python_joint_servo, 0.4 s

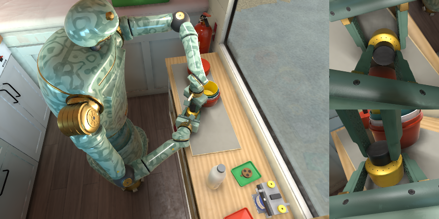R joints 30 20 -40 96 -108 44 -72, 501 37 37, 29 92 -26, 95 -30 0, 64. L joints 110 14 -115 94 -107 78 -78, 503 42 68, 0 0 -100, -73 69 0, 39. Torso joints 213. Base. Camera 419 -558 901, -6 57 -82, 100 7 -3
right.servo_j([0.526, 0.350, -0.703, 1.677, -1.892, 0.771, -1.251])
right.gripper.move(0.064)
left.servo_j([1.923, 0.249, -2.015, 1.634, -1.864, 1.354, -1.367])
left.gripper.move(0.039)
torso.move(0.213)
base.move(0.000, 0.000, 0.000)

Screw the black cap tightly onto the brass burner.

right.servo_j([0.528, 0.349, -0.705, 1.677, -1.898, 0.771, -1.246])
right.gripper.move(0.054)
left.servo_j([1.967, 0.226, -2.075, 1.640, -1.807, 1.288, -2.213])
left.gripper.move(0.029)
